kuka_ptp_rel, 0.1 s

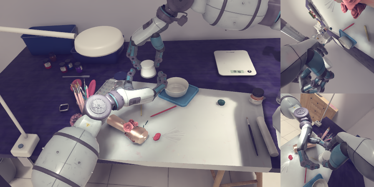R joints 125 55 -75 102 94 -68 -3, 773 -190 227, -1 -1 -100, 64 77 -1, 42, tips 22 27 153, 30 89 155, 6 89 154. L joints 95 31 -65 101 -54 29 20, 768 -174 182, 64 -77 8, 74 64 20, 83, tips 21 -6 153, 30 -109 154, 6 -110 154. Torso joints 281. Camera 217 230 687, 63 -42 -65, -62 -78 -9

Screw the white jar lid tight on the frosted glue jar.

R: PTP_REL {A1 0.02, A2 -0.03, A3 0.00, A4 0.04, A5 -0.03, A6 -0.02, A7 0.06}
R: GRIP(27.2)
L: PTP_REL {A1 0.08, A2 -0.21, A3 -0.01, A4 -0.24, A5 -0.01, A6 0.03, A7 -0.01}
L: GRIP(83.1)
